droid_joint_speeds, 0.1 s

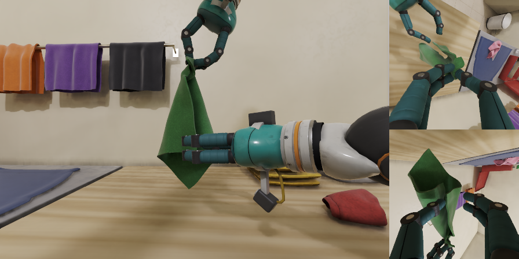R joints 50 39 -31 134 20 -39 -64, 487 30 925, 62 78 -7, -78 62 -1, 34, tips 0 -26 146, 12 25 146, -12 25 146. L joints 161 13 -142 33 -33 115 134, 548 46 1108, -8 45 -89, -24 86 46, 0, tips 0 9 145, 12 -7 145, -12 -7 145. Torso joints 362. Base. Head 6 0. Camera 182 9 956, 100 10 0, 10 -100 0

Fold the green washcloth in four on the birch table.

[0.36, 0.48, -0.47, 0.02, -0.60, 0.15, 0.99, 0.73, 0.000, 0.000, 0.000, 0.000, 0.000, 0.000, 0.000, 0.000, 0.000, 0.01, 0.01, 0.00, 0.03, 0.00, -0.01, 0.01, 1.00, 0.000, 0.000, 0.000, 0.000, 0.000, 0.000, 0.000, 0.000, 0.000, -0.001, 0.000, 0.000, 0.00, 0.00, 0.00]
